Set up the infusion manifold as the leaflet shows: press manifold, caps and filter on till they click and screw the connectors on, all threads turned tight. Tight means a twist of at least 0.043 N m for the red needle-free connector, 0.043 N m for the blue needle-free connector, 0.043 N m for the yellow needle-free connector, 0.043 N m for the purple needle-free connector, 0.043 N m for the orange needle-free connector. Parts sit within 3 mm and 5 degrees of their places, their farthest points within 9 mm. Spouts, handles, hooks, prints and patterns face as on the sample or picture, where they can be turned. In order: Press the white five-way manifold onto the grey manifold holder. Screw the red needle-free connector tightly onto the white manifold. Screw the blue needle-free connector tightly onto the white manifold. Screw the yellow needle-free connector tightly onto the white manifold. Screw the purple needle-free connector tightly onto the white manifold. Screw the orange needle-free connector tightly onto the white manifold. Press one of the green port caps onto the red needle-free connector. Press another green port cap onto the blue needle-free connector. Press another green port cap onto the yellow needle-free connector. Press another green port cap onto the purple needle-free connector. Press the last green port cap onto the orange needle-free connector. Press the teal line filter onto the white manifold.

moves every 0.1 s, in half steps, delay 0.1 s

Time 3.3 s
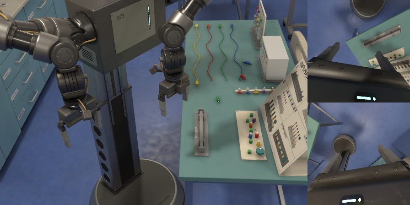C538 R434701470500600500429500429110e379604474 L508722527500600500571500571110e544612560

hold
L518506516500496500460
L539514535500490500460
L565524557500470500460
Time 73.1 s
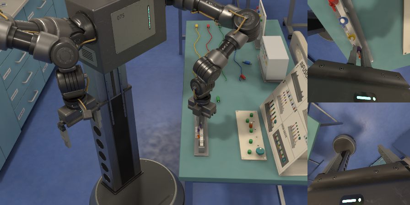C538 R434701471500600500429500429110e379604474 L537768551500600500560500420013e580667578

L500504500500622500500
L500502500500622500500e492476486
L500502500500620500500
L500502500500620500500
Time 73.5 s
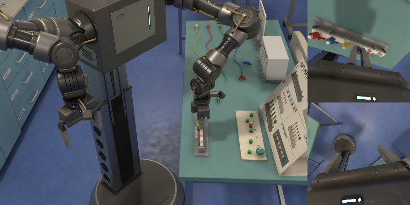C538 R434701471500600500429500429110e379604474 L537768551500600500494500400013e580663576

L499502499500622500500e496498496
L499502499500622500500
L499502499500620500500
L499502499500620500500e497500497
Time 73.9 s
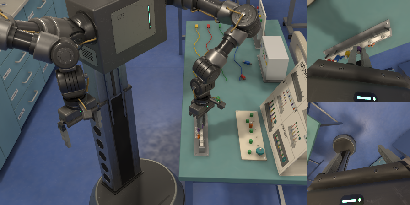C538 R434701471500600500429500429110e379603474 L537768551500600500417500444013e578660574

L499502499500620500500
L499502499500622500500e501504501
L499502499500622500500e503506503
L499502499500620500500
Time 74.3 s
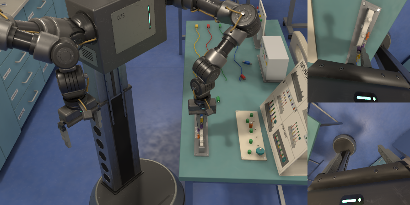C538 R434701470500600500429500429110e379604474 L537768551500600500402500520013e578661575

L499502499500620500500e501504501
L499502499500620500500e500502500
L499502499500620500500
L499502499500620500500e501504501
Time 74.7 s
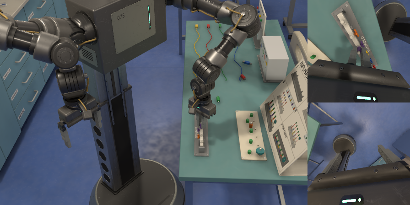C538 R434701470500600500429500429110e379604474 L537769551500600500446500584013e578661574

L499502499500622500500
L499502499500612500500
L499502499499576501500
hold
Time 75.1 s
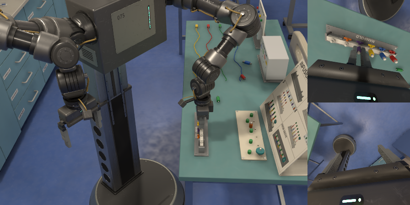C538 R434701471500600500429500429110e379604474 L537769551500600500514500599013e578660574

L499502499500508500500
hold
hold
L500500500
hold
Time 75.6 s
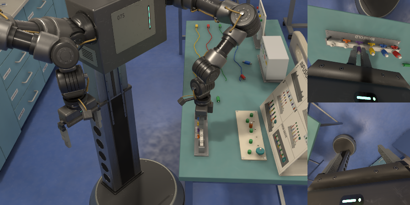C538 R434701470500600500429500429110e379604474 L537769551500600500517500598013e577659573

hold
hold
L500500500500500500510
L500500500500500500509
hold
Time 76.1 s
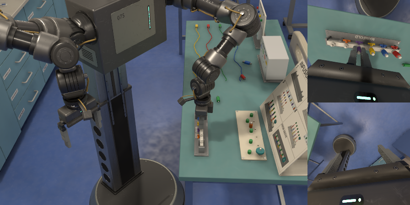C538 R434701470500600500429500429110e379604474 L537769551500600500517500598022e577659574

hold
L500500500500484500500
L500500500500446500500
L500500500500408500500
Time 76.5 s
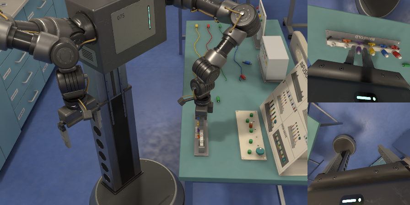C538 R434701470500600500429500429110e379604474 L537769551500600500510499599022e578660574

L500500500500390500500
L499502501499386499500
L499502501499386499500
L499500501500386500500e504520510
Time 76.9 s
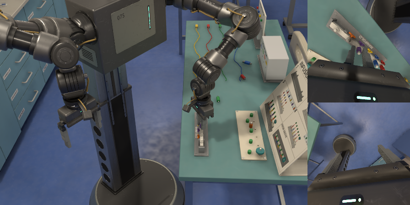C538 R434701470500600500429500429110e379604474 L537769551500600500442500581022e580665577

L500500500500386500500
L500500500500384500500
L501500501500384500500
L501500501499386499500
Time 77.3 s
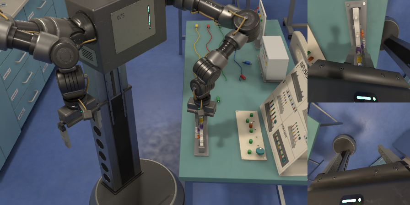C538 R434701470500600500429500429110e379603474 L536769551500600500404500528022e580668579

L500500500499386499500e503518509
L500500500500386500500
L500498500500386500500
L499500501500386500500
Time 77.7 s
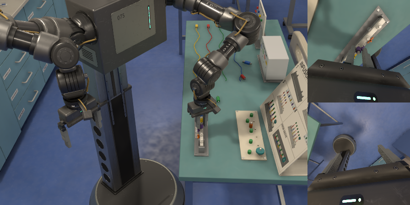C538 R434701470500600500429500429110e379604474 L537769551500600500411500453022e581672581

L500500500500386500500e500500500
L500500500500384500500e497492494
L500500500500386500500
L499500501500384500500e500506503
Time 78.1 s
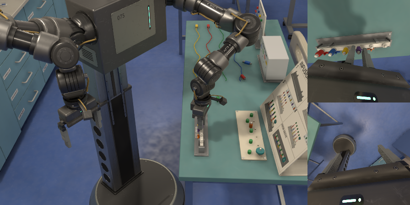C538 R434701470500600500429500429110e379603474 L537769551500600500468500405022e582673582

L500500500500386500500e499494496
L500500500500386500500
L500500500500386500500
L501500501500384500500e499504501
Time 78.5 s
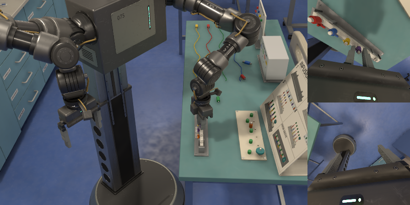C538 R434701470500600500429500429110e379604474 L536769551500600500551500414022e582675582

L501500501500384500500e499490496
L500500500500400500500
L499500501500442500500
hold
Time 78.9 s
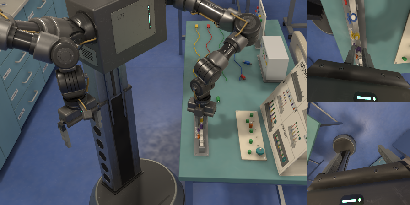C538 R434701470500600500429500429110e379603474 L537769551500600500593500463022e582674582

hold
L500500500500500500478
hold
hold
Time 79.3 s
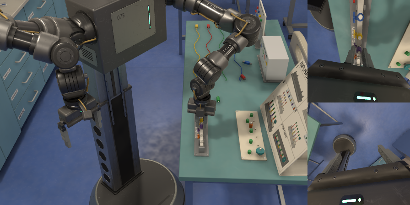C538 R434701470500600500429500429110e379603474 L537769551500600500596500472019e582674582

hold
hold
hold
L499500501500518500500
L499500501500560500500
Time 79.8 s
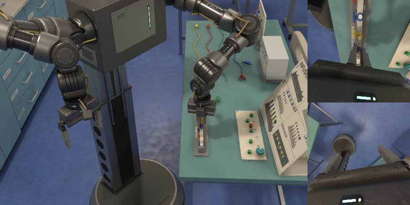C538 R434701470500600500429500429110e379603474 L537769551501600500596499472013e581674582

L499500501501600501500e499480490
L499500501501618501500
L499500501500622500500
L499500501500622500500e497476489
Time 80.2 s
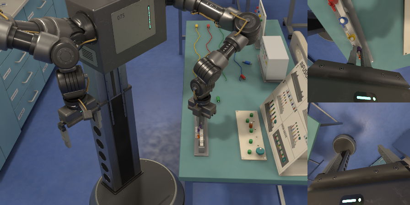C538 R434701470500600500429500429110e379604474 L537769551500600500560500420013e581671580

L499500501501624501500
L499500501501624501500
L499500501500624500500
L499500501500624500500e491476484
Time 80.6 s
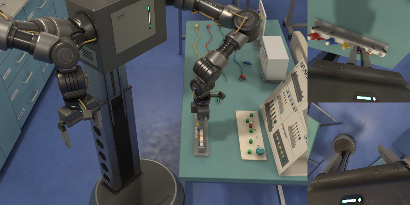C538 R434701470500600500429500429110e379604474 L537769551500600500481500402013e580666578

L499500501500622500500
L499500501500624500500
L499500501501622499500
L497500500501624499500e495492491
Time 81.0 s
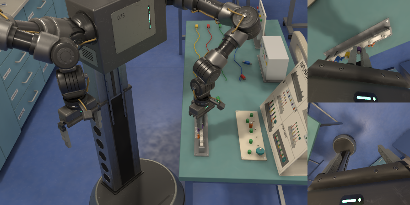C538 R434701470500600500429500429110e379603474 L537769551500600500421500438013e579663576

L497500500500624500500
L497500500501624501500
L497500500501624501500e500500500
L497500500500624500500
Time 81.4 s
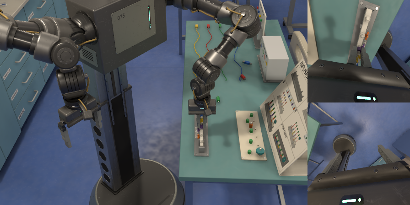C538 R434701470500600500429500429110e379604474 L537769551500600500401500516013e578661574

L497500500500624500500e503504503
L497500500500622500500e503504503
L497500500500620500500
L497500500500614500500e501502501
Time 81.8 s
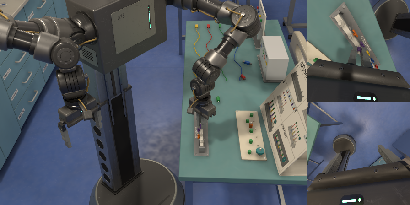C538 R434701470500600500429500429110e379603474 L537769551500600500454500589013e578661575

L497500500500600500500e503504503
L497500500500578500500
L497500500500556500500
L497500500500530500500
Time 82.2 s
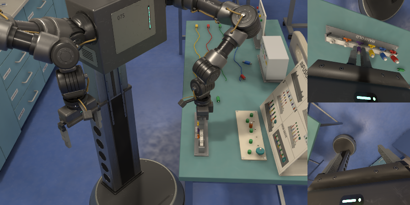C538 R434701470500600500429500429110e379604474 L537769551500600500514500599013e578661574

hold
hold
L500500500
hold
hold
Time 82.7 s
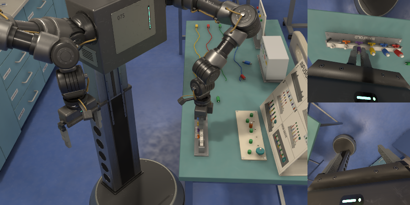C538 R434701470500600500429500429110e379604474 L537769551500600500523500597013e578661574

hold
L500500500500500500512
hold
hold
hold
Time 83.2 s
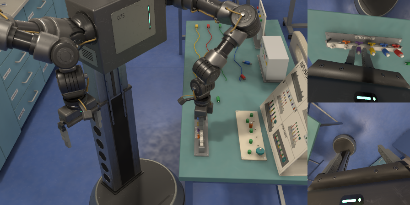C538 R434701470500600500429500429110e379604474 L537769551500600500523500597025e578661574

hold
L500488500
L499468501
L513454502500488500500
L534454507500470500500
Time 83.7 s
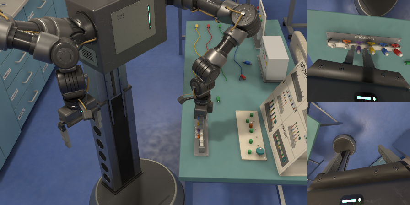C538 R434701470500600500429500429110e379604474 L537767551500600500523500597025e578659574

L558466511500444500500
L576480516500418500500
L587490517500400500500
L589498518500392500500
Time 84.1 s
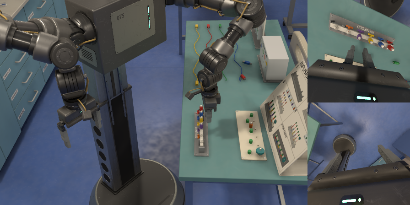C538 R434701470500600500429500429110e379604474 L546760553500600500489500599025e585654582

L587500517500392500500e538502563
L587500517500392500500
L587500517500392500500
L587502517500392500500
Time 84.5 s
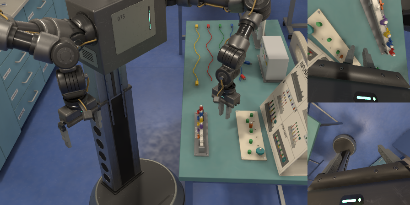C538 R434701470500600500429500429110e379604474 L563760556500600500426500567025e593654595

L586510518500394500500
L587516517499392499500
L582528516500394500500e512526539
L573540513500400500500
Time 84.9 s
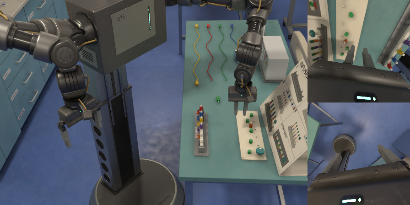C538 R434701470500600500429500429110e379604474 L582762559500600500400500492025e598659608

L555548511501422499500
L531548506500452497500
L514532500499480499500
hold
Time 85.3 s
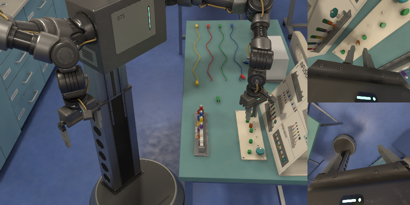C538 R434701470500600500429500429110e379604474 L592770561500600500415500448025e598666610

hold
L499500501
hold
L500504500
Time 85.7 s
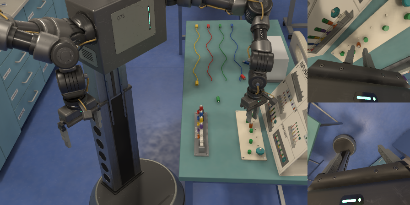C538 R434701470500600500429500429110e379604474 L592771561500600500415500447025e598666610

L500520500
L500536500
L499542501
L499538499
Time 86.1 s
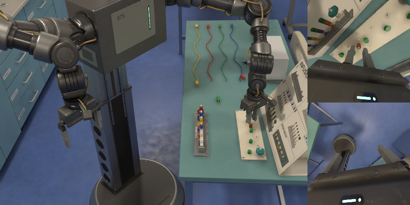C538 R434701470500600500429500429110e379604474 L592776561500600500415500447025e597670609

L499524499
L500512500500500500475
hold
hold
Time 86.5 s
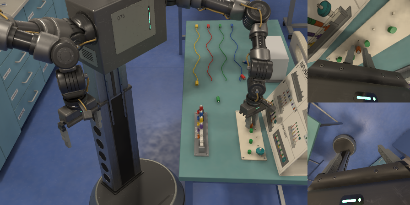C538 R434701470500600500429500429110e379604474 L592780561500600500415500447024e596672608

hold
L500494500
L500472500
L496446498500494500500
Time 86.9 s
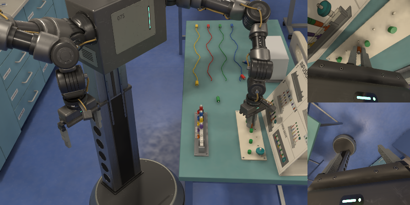C538 R434701470500600500429500429110e379604474 L592780561500600500415500447013e596672609

L485420495500470500500
L468412489500444500500
L447426482500416500500e502470493
L429448474501396501500e494488476
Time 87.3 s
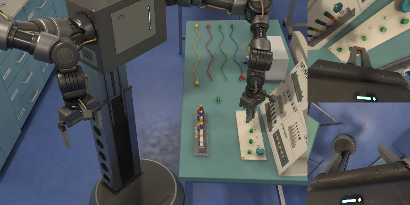C538 R434701470500600500429500429110e379604474 L588765559500600499431500428013e599664611

L416474469501386501500e486506459
L410488466501384501500e480516450
L410496466500384500500e475508438
L410498466500384500500e472502436
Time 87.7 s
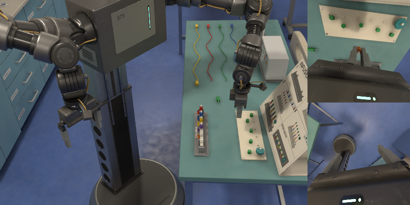C538 R434701470500600500429500429110e379604474 L574760555500600500488500401013e596665605

L410500469500384500500e467500430
L409500471501384501500e464496430
L410500469501386501500e461502432
L410502466500386500500e455500429
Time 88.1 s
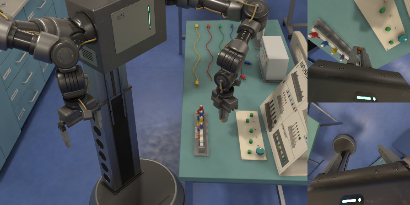C538 R434701470500600500429500429110e379603474 L555759548500600500568500427013e588665588

L412510468500388500500e450506429
L419518472500398500500e451518439
L443530480500430500500
L468534489500462500500
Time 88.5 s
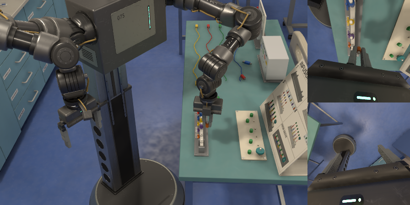C538 R434701470500600500429500429110e379604474 L538762542500600501599500488013e579668577

L489524497
L497510500499494501500
hold
hold
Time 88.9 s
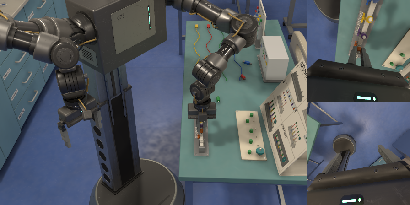C538 R434701470500600500429500429110e379604474 L536766541500600500600500499013e578671576

L500500500
L500504500
L501508501
L501510501
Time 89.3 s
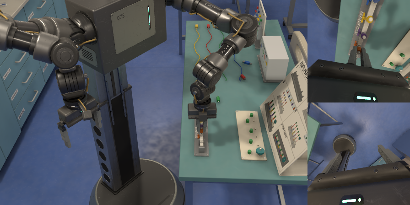C538 R434701470500600500429500429110e379604474 L536766541500600500600500499013e578672576

L500512500
L500510500
L500506500500508500500
L500504500500546500500
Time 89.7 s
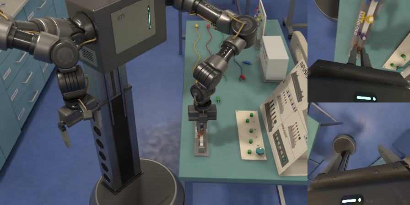C538 R434701470500600500429500429110e379604474 L536768541500600500600500499013e577673576

L500504500500586500500
L500504500500614500500e495474486
L500504500500620500500
L500504500500622500500
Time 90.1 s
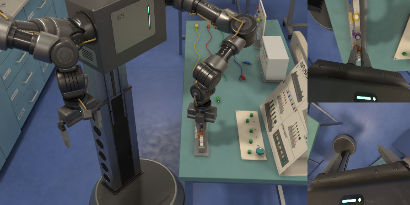C538 R434701471500600500429500429110e379604474 L536768541500600500584500445013e576669574

L500502500500620500500
L500502500500622500500e492470486
L500502500500622500500
L500502500500622500500
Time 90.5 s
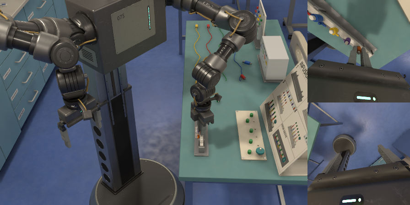C538 R434701470500600500429500429110e379604474 L536768541500600500519500402013e575664572

L500502500500620500500
L500502500500620500500e492492491
L500502500500622500500
L499502501500620500500e499498499
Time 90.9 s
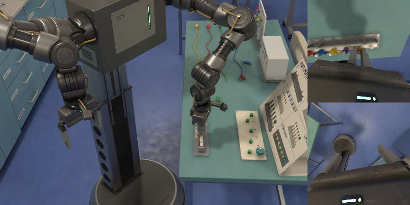C538 R434701470500600500429500429110e379603474 L536768541500600500442500418013e574661570

L499502501500620500500e499500499
L500502500500620500500e503504503
L500502500500620500500e500502500
L500502500500620500500
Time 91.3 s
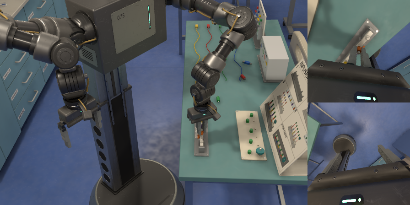C538 R434701470500600500429500429110e379604474 L536769541500600500401500485013e574660570

L500502500500620500500e500500500
L500502500500620500500e501502501
L500502500500620500500e504508504
L499502501500620500500
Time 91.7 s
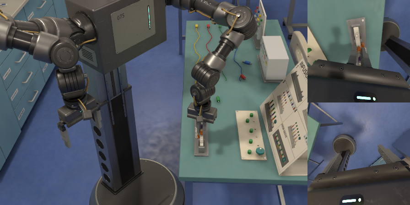C538 R434701470500600500429500429110e379604474 L536769541500600500420500560013e574660570

L499502501500620500500e501504501
L500502500501620499500e500500500
L500502500500612500500e501514504
L500502500500576500500
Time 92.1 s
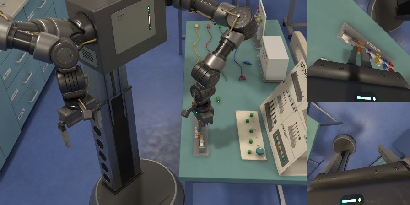C538 R434701470500600500429500429110e379604474 L536769541500600500488500599013e574660570

hold
hold
hold
hold
